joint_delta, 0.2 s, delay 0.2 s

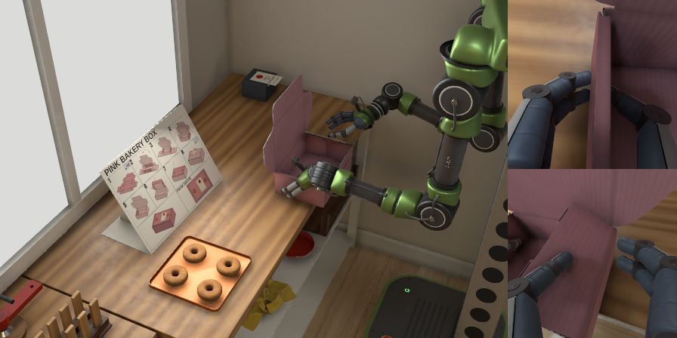R joints 9 -16 115 67 -78 34, 512 -128 132, 82 32 -46, 35 -94 -2, 49, tips 0 -31 144, 12 35 146, -12 35 146. L joints -3 -7 100 47 -60 63, 566 127 30, 68 -3 -73, -4 -100 0, 3, tips 0 13 143, 12 -8 145, -12 -7 145. Torso joints 627. Base. Camera -69 1696 1414, 35 -71 -61, -90 -44 0

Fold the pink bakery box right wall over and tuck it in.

R378514486334625802516t500487502i500502500m500501500 L498495491511520477497t500479489i500518491m500517492 B500500500
